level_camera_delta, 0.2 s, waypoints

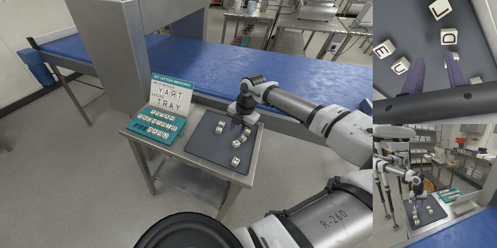R 213 501 445, -1 100 1, 70 1 -72, 33. Base. Head 2 46. Camera 559, 0 72 70, 100 0 0

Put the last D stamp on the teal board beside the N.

R529506498500517499500 B500500500
